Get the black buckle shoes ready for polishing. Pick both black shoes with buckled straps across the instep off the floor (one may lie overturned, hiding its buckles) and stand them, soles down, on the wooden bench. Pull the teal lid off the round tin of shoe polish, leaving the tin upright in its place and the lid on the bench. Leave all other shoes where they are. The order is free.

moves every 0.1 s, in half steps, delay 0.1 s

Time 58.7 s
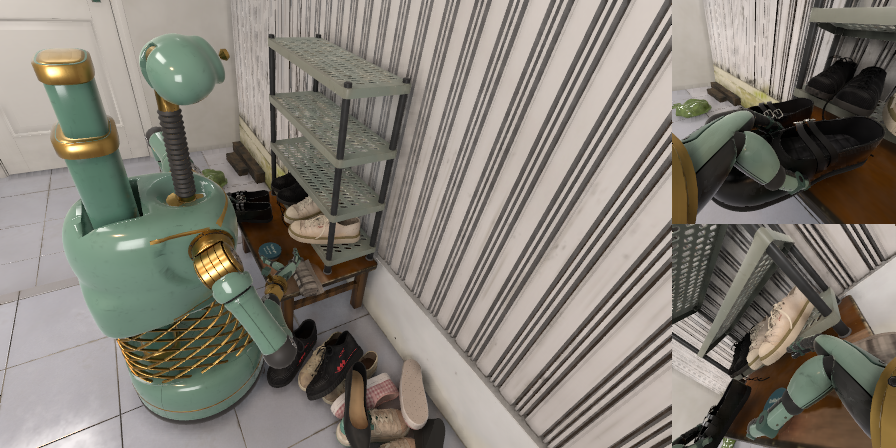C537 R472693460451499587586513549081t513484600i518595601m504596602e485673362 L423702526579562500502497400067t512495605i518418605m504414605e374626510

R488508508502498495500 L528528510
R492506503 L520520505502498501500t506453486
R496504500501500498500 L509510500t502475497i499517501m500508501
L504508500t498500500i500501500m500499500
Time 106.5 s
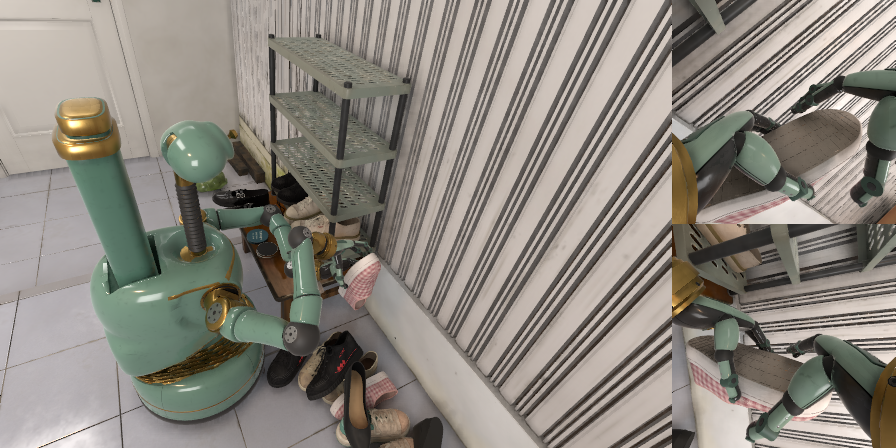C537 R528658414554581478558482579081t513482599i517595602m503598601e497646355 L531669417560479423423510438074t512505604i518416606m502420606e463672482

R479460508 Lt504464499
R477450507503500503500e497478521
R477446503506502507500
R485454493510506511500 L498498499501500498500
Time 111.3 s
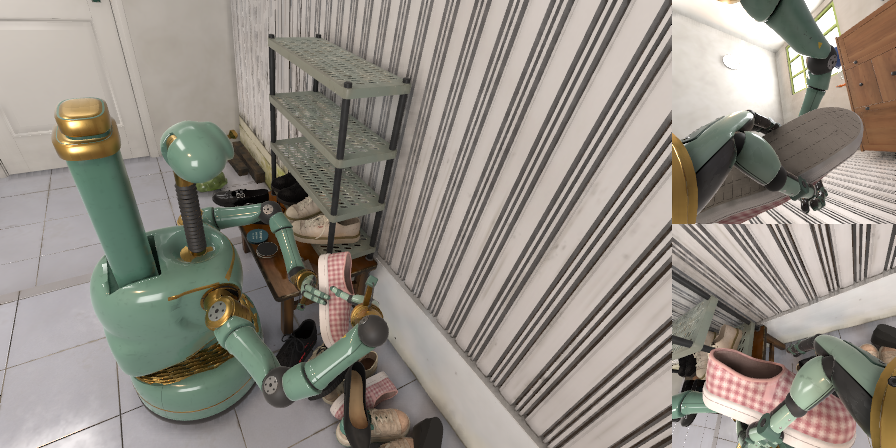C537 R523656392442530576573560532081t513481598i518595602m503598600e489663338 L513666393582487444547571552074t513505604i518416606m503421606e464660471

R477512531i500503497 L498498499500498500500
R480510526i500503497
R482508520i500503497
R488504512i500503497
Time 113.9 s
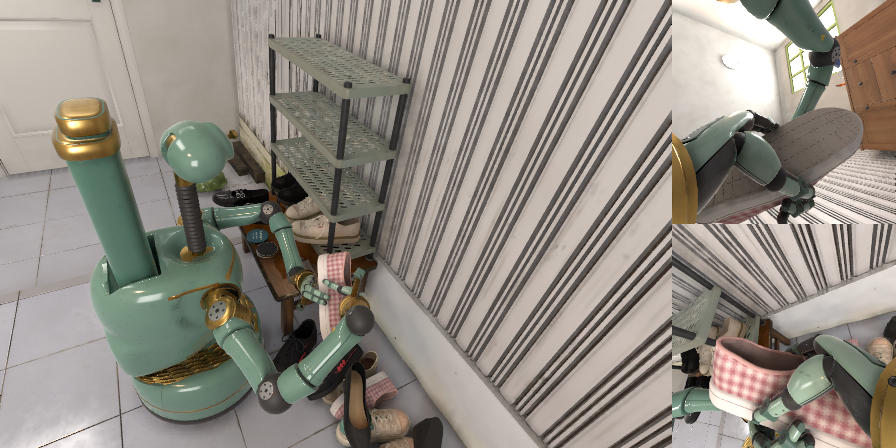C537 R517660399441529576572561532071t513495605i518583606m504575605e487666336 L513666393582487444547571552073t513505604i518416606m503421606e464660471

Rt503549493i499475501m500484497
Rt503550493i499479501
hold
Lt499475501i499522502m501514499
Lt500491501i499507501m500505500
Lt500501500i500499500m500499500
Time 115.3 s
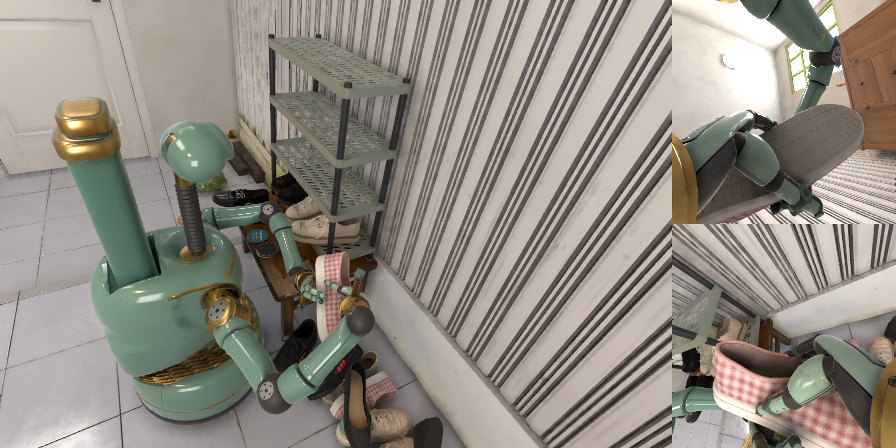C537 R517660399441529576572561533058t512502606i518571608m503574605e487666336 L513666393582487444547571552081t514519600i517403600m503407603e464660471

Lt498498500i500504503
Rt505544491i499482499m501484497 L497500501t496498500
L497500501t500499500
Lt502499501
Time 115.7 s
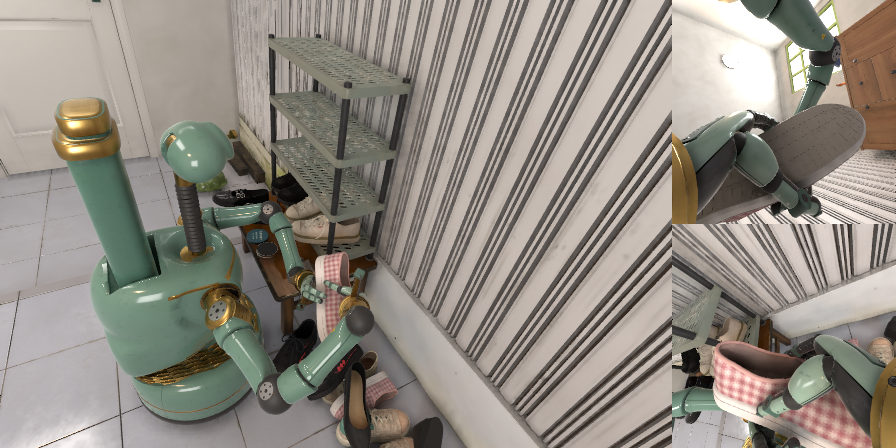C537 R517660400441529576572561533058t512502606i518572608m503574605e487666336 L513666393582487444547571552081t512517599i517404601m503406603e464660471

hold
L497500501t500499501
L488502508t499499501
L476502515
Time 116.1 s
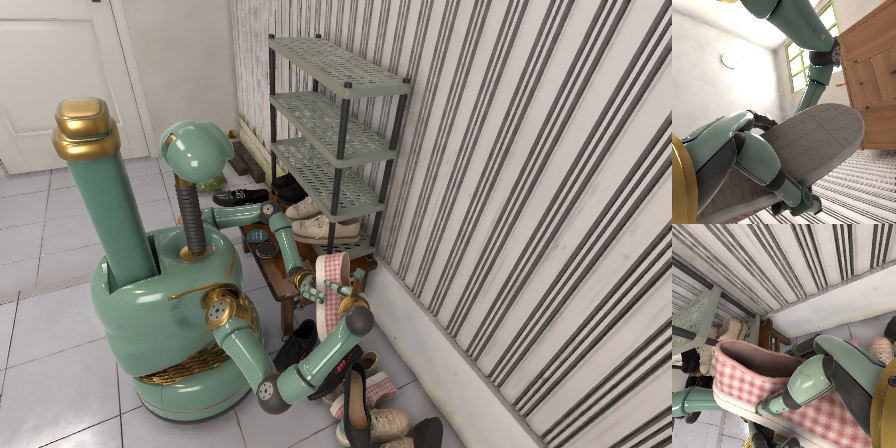C537 R517660400441529576572561532058t513502606i518572608m504574605e487666336 L513666393582487444547571552081t514516600i517405601m503406603e464660471

L464504527498500505500
R500498500 L460506535493498510500
R508498497 L473502532489498519500
R518502495496500500500 L494500524483496528500
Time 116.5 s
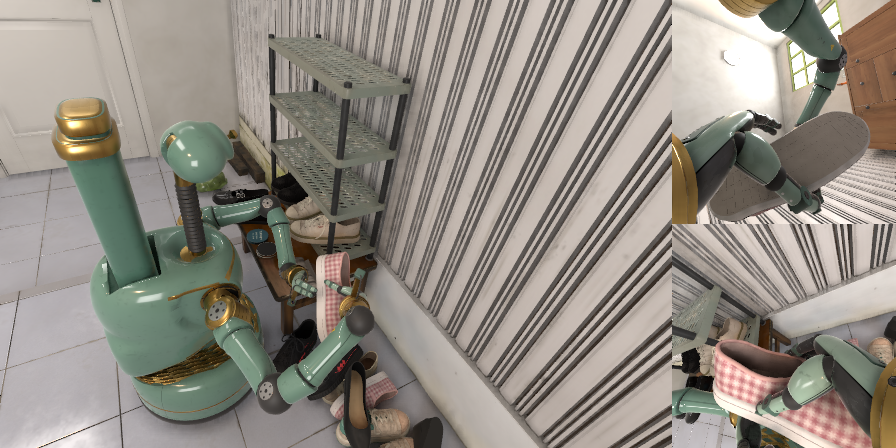C537 R517660399441529576572561533058t513502606i518573608m504574605e487666336 L506667399583489445543574551081t513516600i517405601m503406603e463659477

R535504491494502499500 L504498520482494531500
R551508488491504496500 L506498520482494531500
R560520488487506494500 L504498520482494531500
R562534489483510494500t505544491m500484497 L505498518480494530500
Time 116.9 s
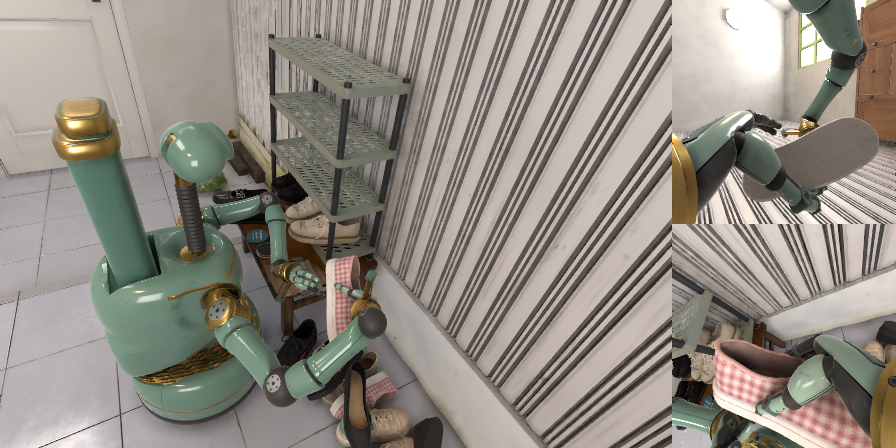C537 R525661397443532575573562529058t513503606i518573608m504574605e490663339 L507668404586502449523588542081t513516600i517405601m503406603e461659482

R561554492477512492500 L507498519480494530500
R557568495472514490500 L506498520482494531500e495508515
R554578498470516489500 L504498520482494529500e495510515
R550582501471516487500 L504500520481492529500
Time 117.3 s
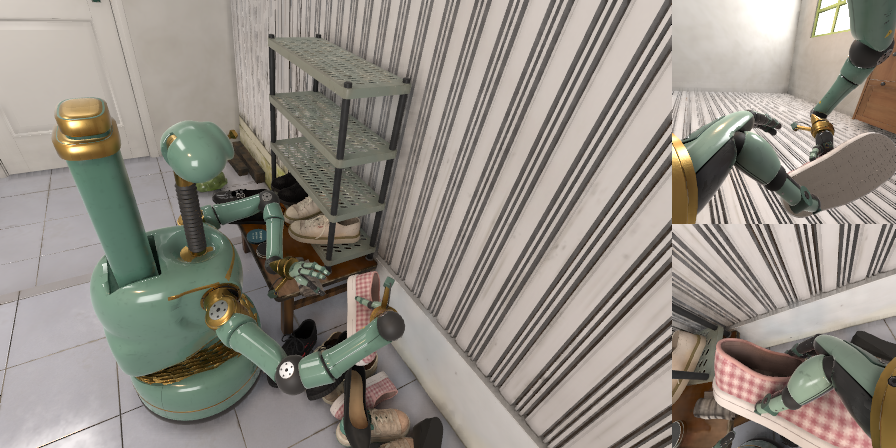C537 R539673395451547573578562513058t514503606i518573607m503574605e495662344 L508668408586516452499596529081t513516600i517405601m503406603e460660485

R548584502470514489500 L504500520480492530500
R547584503472514490500 L502500521480492530500
R544582504474514489500 L502500521481492529500
R540582505476514489500 L503500519481492529500
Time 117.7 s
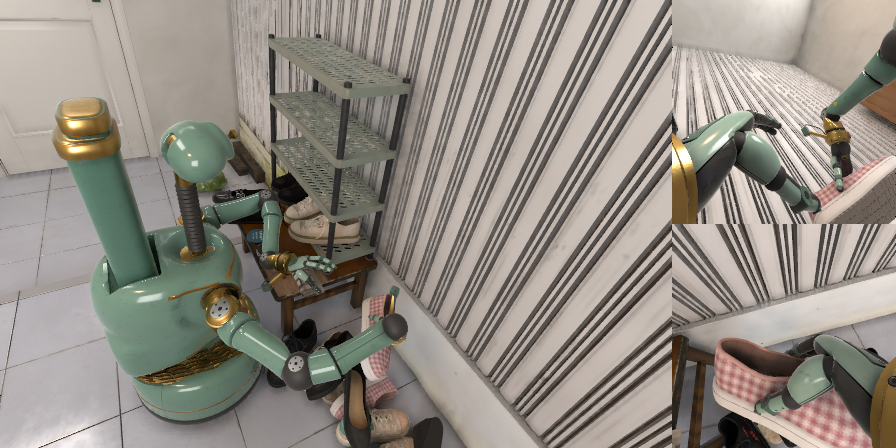C537 R551692395462565566583556492058t515503606i518573607m503574605e497664347 L509668412584528454475596514081t513516600i517405601m503406603e459661488

R535582509477512492500 L501500518479492528500
R530580511479510493500e522522530 L500500520479492528500
R527580512484508493500e520528529 L501502522480490530500
R525580513485508493500 L500502520480490530500
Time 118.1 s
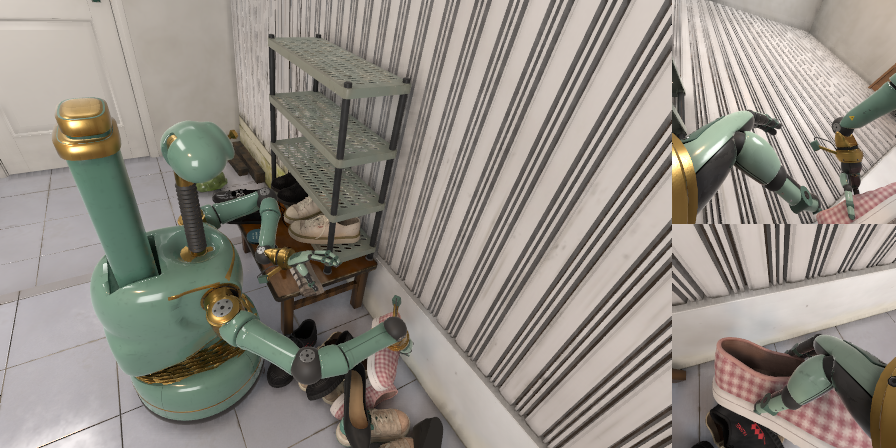C537 R559710397471577557584548477058t515503606i518573607m503574605e501667352 L510669416579539453454589497081t513516600i517405601m503406603e458661490

R520578513487508494500 L498502519479490528500
R517576512487506494500t502544491 L498502519479490528500
R513566510491504496500 L496502518479490528500e497508507
R507556508495504498500 L495502520480488526500
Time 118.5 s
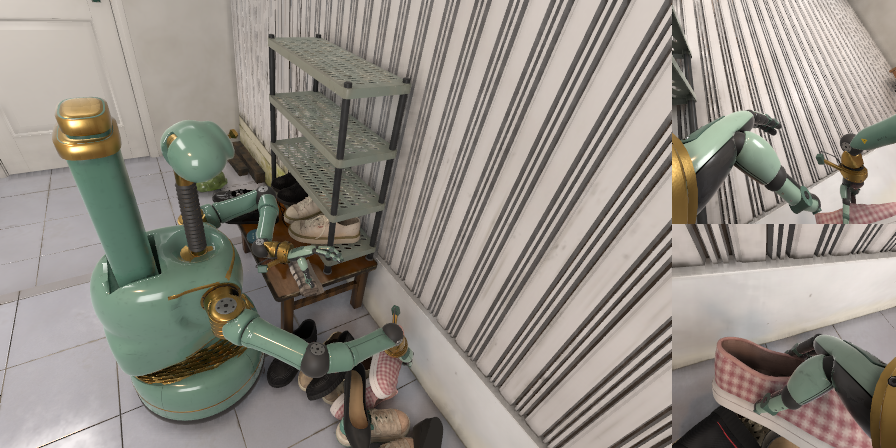C537 R564728399477583550585543468058t515503606i518573607m503574605e505672358 L510670421572549452436574480081t513516600i517405601m503406603e457660492

R503552503496502498500 L494504519480488526500
R497548501 L494504519477488527500
R496536500t501543491 L492506518477486527500
R498522499 L491506516480486526500
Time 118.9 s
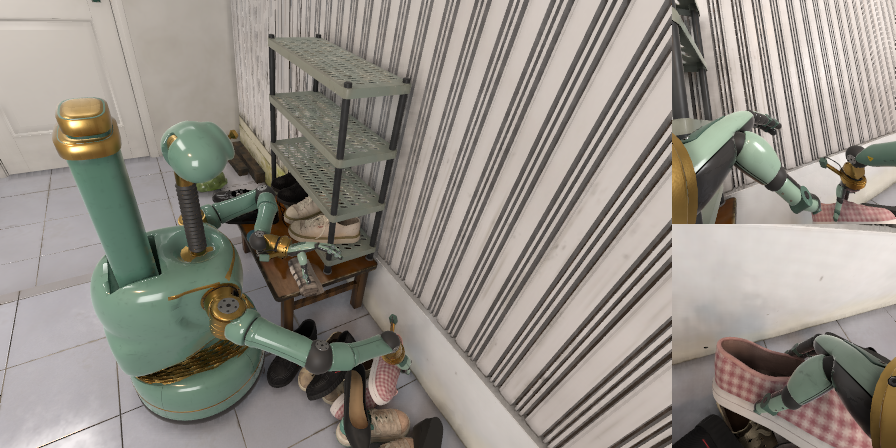C537 R565740400478585549585541466058t515503606i518573607m503574605e506678363 L509671425566555449425555463081t513516600i517405601m503406603e456661493

R497510501 L491504516480486526500
L490504517478486525500
L488504517478486525500
L486506516478486525500e501512503
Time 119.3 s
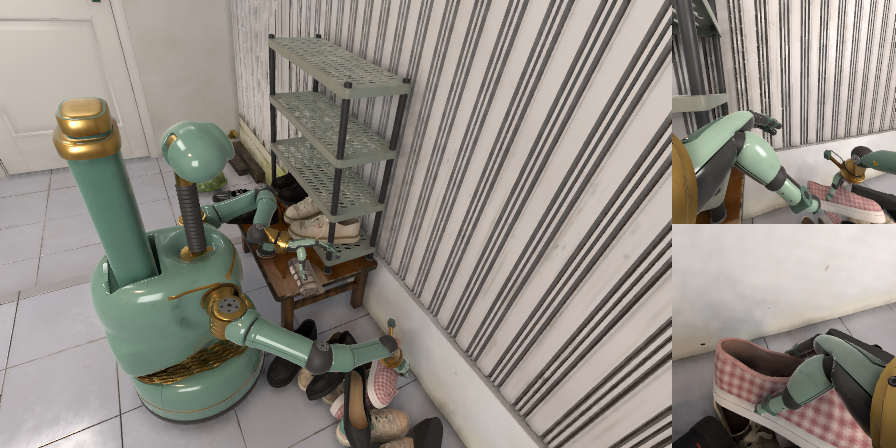C537 R565744400479585549585541466058t514503606i518573607m503574605e506679364 L507672428560559446421532448081t513516600i517405601m503406603e456661494

L486506516478484525500
L487504514480484524500
L489504510486488518500
L492502507491494511500
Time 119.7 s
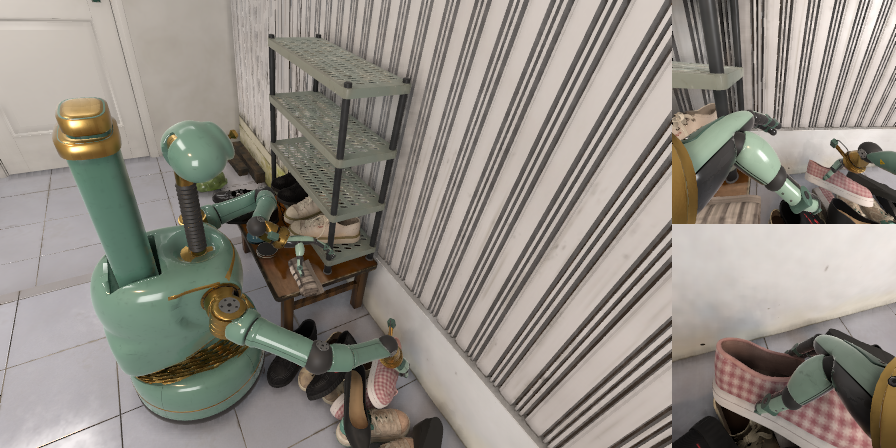C537 R565744400479585549585541466058t514503606i518573607m503574605e506679364 L504674431555561443424507435081t513516600i517405601m503406603e456662494

L496500505495498506500
hold
hold
hold
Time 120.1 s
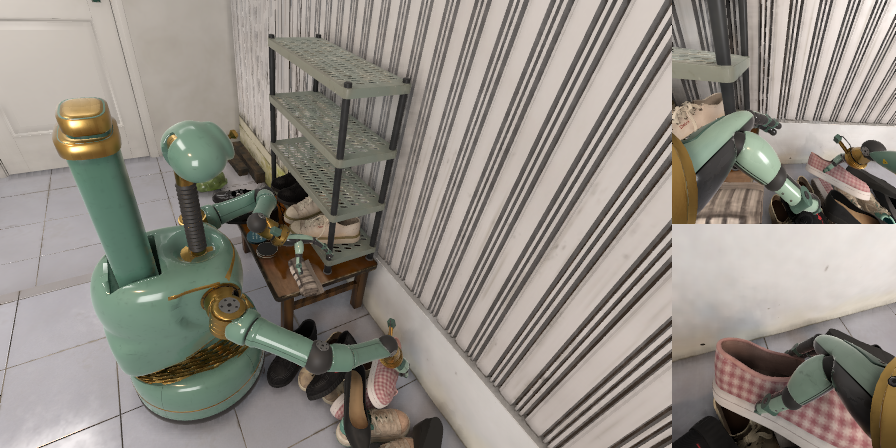C537 R565744400479585549585541466058t514503606i518573607m503574605e506679364 L503674432553562441426500433081t513516600i517405601m503406603e456662495

hold
R498496499
R498494499t501543491
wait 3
R500504500
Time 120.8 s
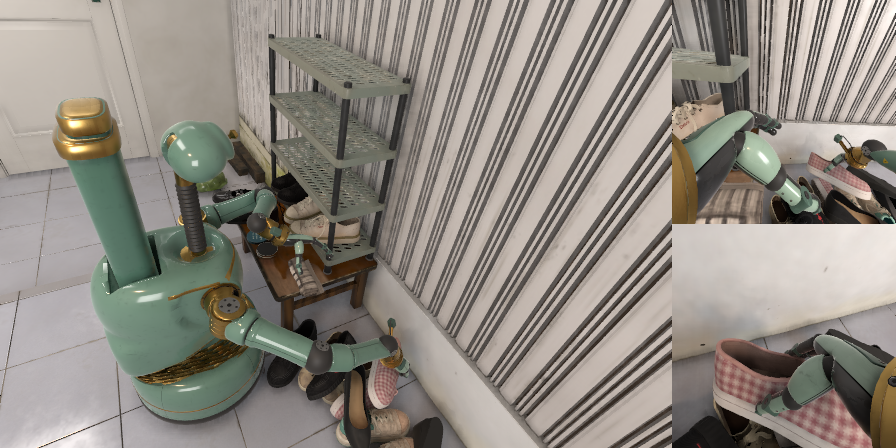C537 R565743400479585549585541466058t513503606i518573607m503574605e506679363 L503674432553562441426500433081t513516600i517405601m503406603e456662495

R501510498501502503500
R503520497504502506500
R506528496503502508500
R504528495503502508500
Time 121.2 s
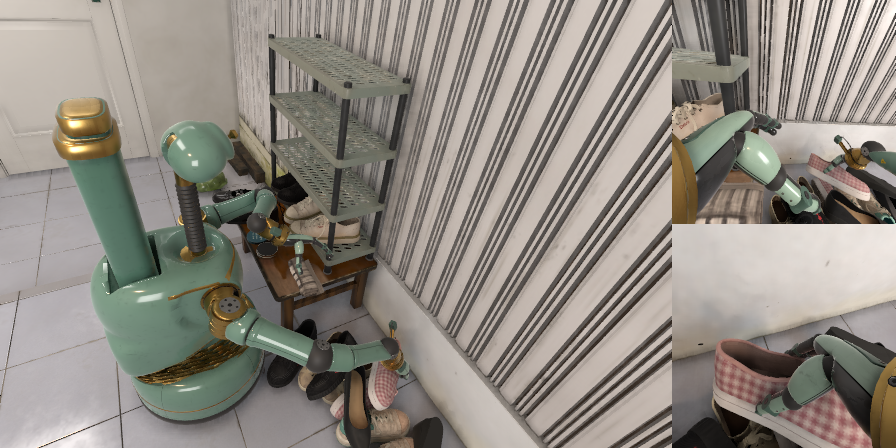C537 R566746400477583550583543466058t513503606i518573607m503574605e507681366 L503674432553562441426500433081t513516600i517405601m503406603e456662495

R502524496502502505500
R498518499501500503500
R496512500501500503500
R496510500
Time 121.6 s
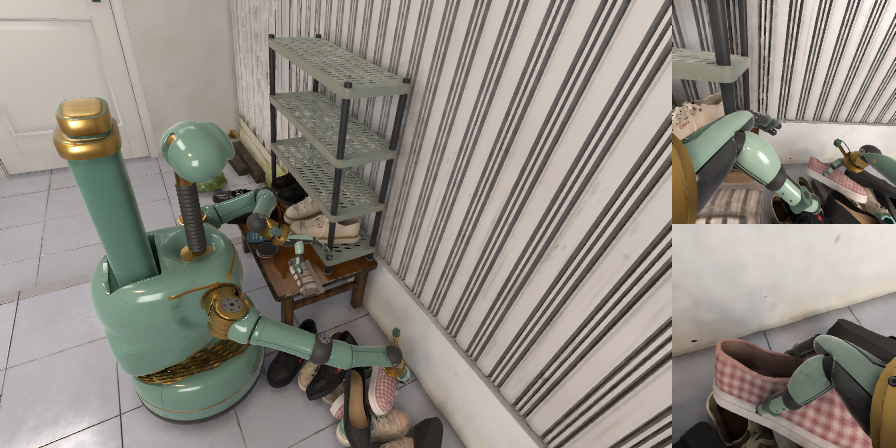C537 R567752399474581552581548466059t513503606i518573607m503574605e507687374 L503674432553562441426500433081t513516600i517405601m503406603e456662495

R496510500
R494510499
R494506499
hold
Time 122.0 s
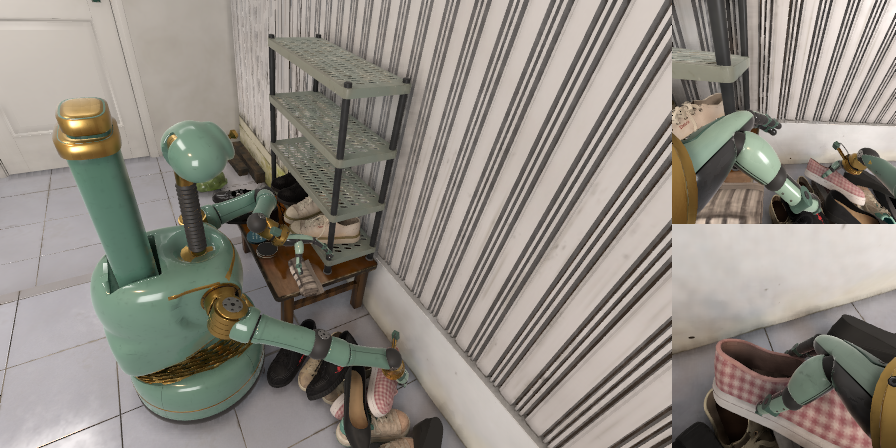C537 R567755399473581553581549466059t513503606i518573607m503574605e507690379 L503674432553562441426500433081t513516600i517405601m503406603e456662495

R496500500
hold
hold
R493500501
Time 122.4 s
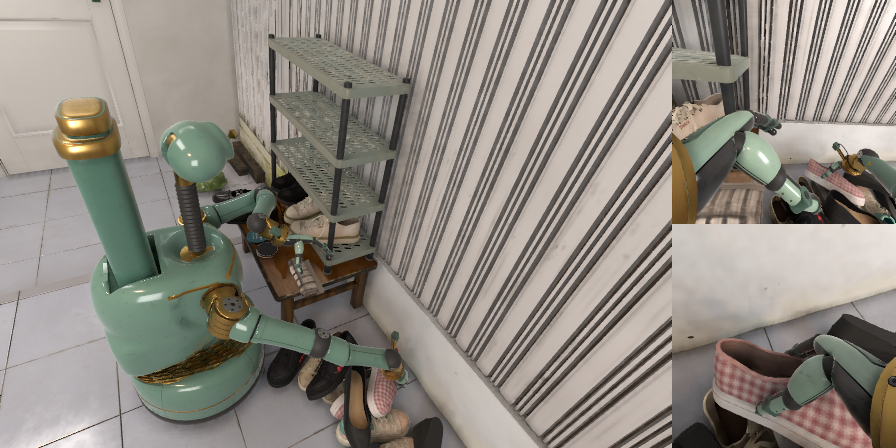C537 R567755399474581553581548466059t513502606i518573608m503574605e507690380 L503674432553562441426500433081t513516600i517405601m503406603e456662495

R493502501
R493502501
R490502502
hold
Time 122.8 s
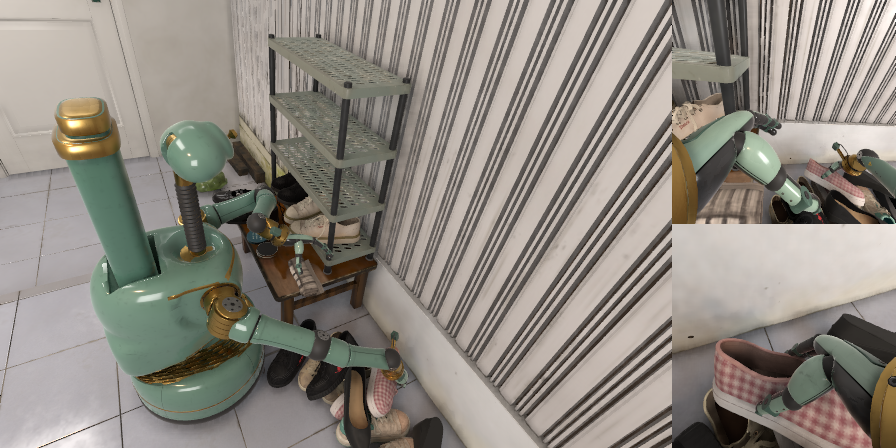C537 R566755399474581553581548466059t513502606i518573608m503574605e507690377 L503674432553562441426500433081t513516600i517405601m503406603e456662495

R493504501t504543491
hold
hold
hold
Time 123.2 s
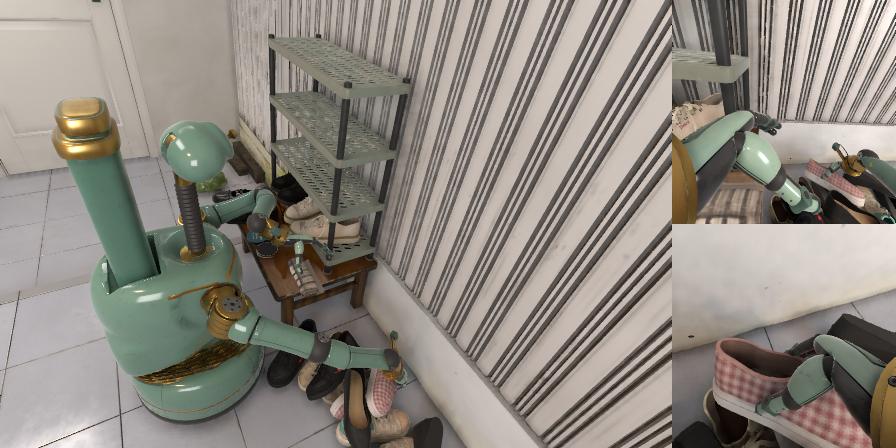C537 R566755399474581552581548466059t514503606i518573608m503574605e507689376 L503674432553562441426500433081t513516600i517405601m503406603e456662495

R496500500
R497498501t502533496i499485500m500488498
Rt500511501i500495501m500496500
Rt500499500i500501500m500501500
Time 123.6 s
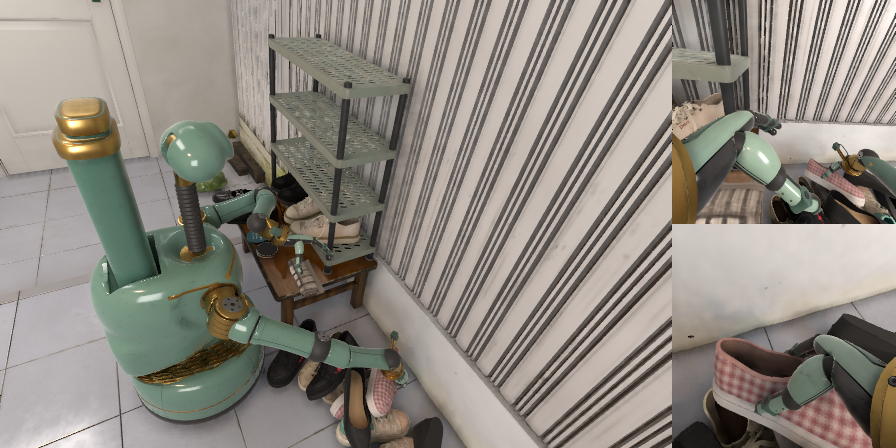C537 R566755399474581552581548466059t514502606i518573608m503574605e507690377 L503674432553562441426500433081t513516600i517405601m503406603e456662495

Rt500499500i500501500m500502500
hold
hold
hold
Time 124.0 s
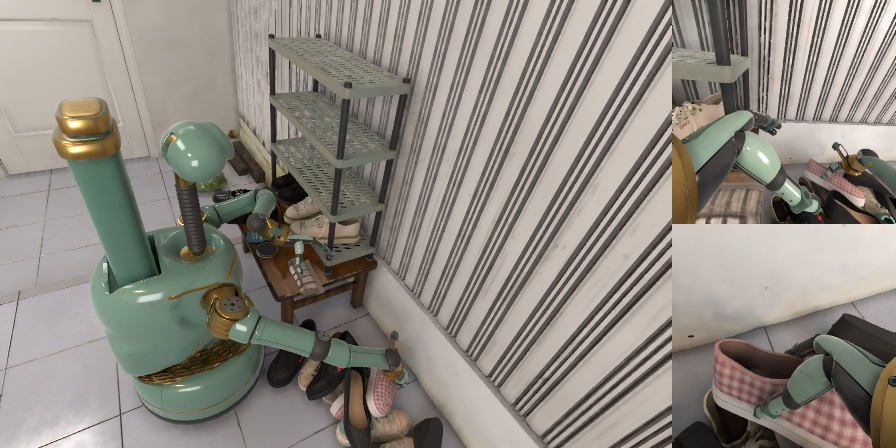C537 R566755399473581552581548466064t513499605i518576607m503576605e507690377 L503674432553562441426500433081t513516600i517405601m503406603e456662495

hold
R496498500t501502501
hold
hold
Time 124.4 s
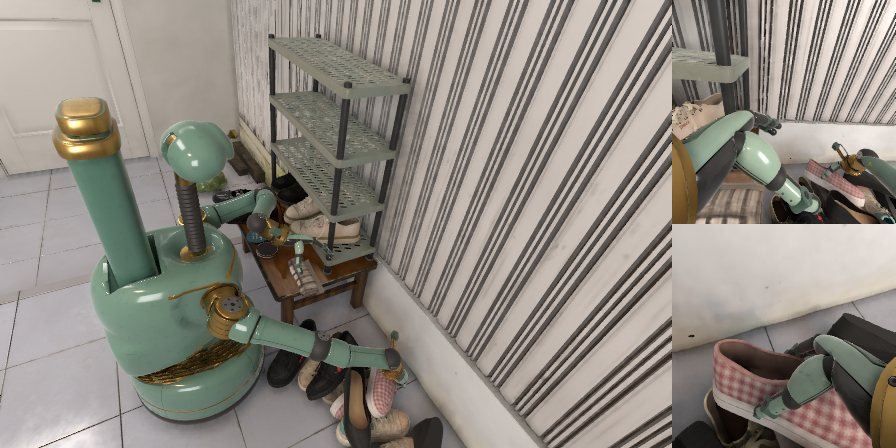C537 R566755399473581552581549466064t513499606i518576607m503576605e507690377 L503674432553562441426500433081t513516600i517405601m503406603e456662495

Ri500499500
Rt501503500
hold
Rt501493498i500511498m500512500
Rt500488497i500517496m500514500
Rt499488497i500516495
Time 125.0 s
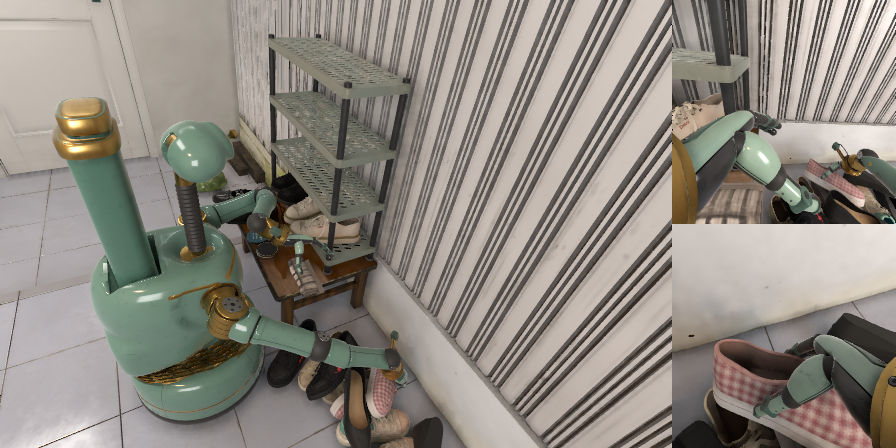C537 R566755399473581552581549466067t514499605i518578607m503580605e507690377 L503674432553562441426500433081t513516600i517405601m503406603e456662495

Rt499494498i500505498
hold
Rt499500500
R496498498499500497500
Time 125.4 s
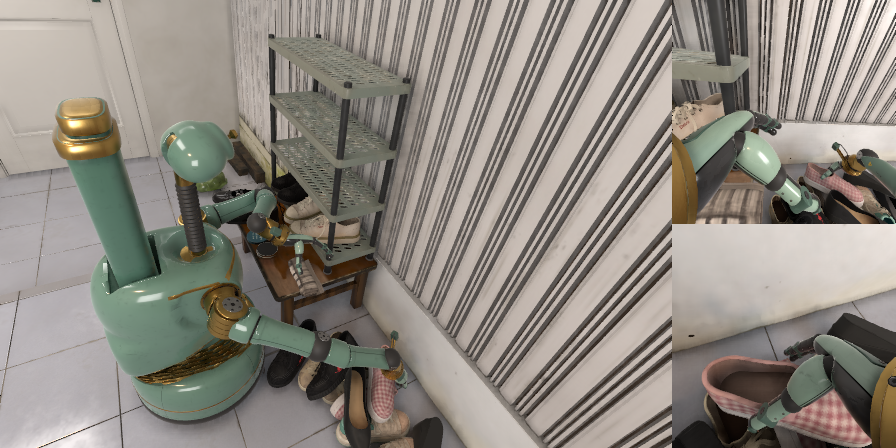C537 R566755399473581552580549466081t514488603i518588605m503590605e507690377 L503674432553562441426500433081t513516600i517405601m503406603e456662495

R496498500496500494500i500503499
R496496500494500489500
R492494499491498481500
R489496500489498475500
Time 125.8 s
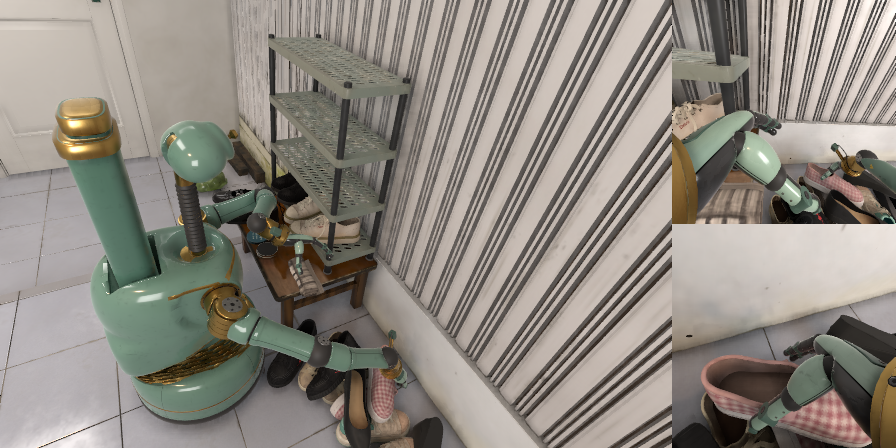C537 R566755399477583550583544465081t513488603i518589604m503590605e507687371 L503674432553562441426500433081t513516600i517405601m503406603e456662495

R488496501489498475500
R490496502494498480500
R493498501495498487500
R496498500497498492500
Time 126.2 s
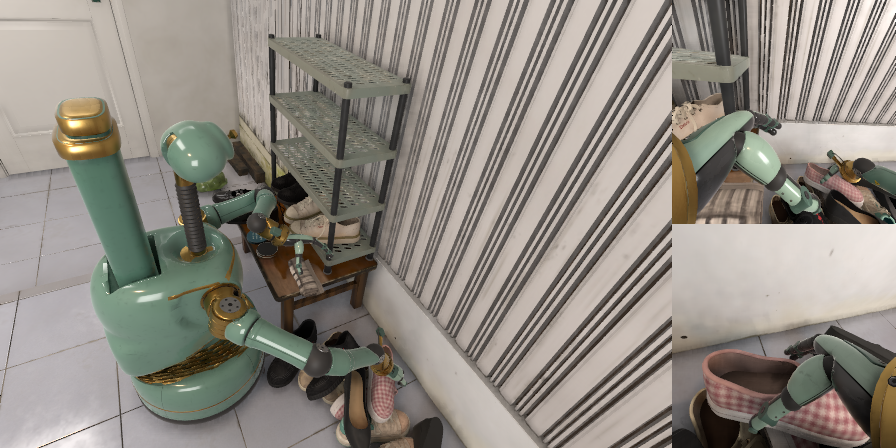C537 R565755399491590543589526464081t513488603i518590604m503590605e506682363 L503674432553562441426500433081t513516600i517405601m503406603e456662495

hold
R497498501
hold
hold
